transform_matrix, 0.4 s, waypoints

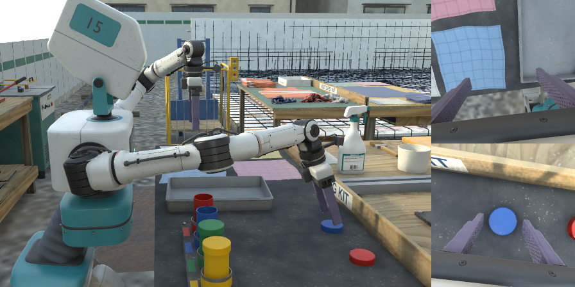R 701 -155 47, 34 0 -94, 0 -100 0, 76. L 348 293 228, 0 0 -100, 0 -100 0, 128. Base. Camera 232 -1326 558, 12 96 -24, 99 -12 0
right matrix: 0.940 0.003 0.340 0.701 0.003 -1.000 0.000 -0.155 0.340 0.001 -0.940 0.047; gripper: 0.076
left matrix: 1.000 0.001 0.000 0.348 0.001 -1.000 -0.001 0.293 0.000 0.001 -1.000 0.228; gripper: 0.128
base: 0.000 0.000 0.000

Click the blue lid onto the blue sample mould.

right matrix: 0.940 0.004 0.341 0.706 0.004 -1.000 0.000 -0.155 0.341 0.001 -0.940 0.029
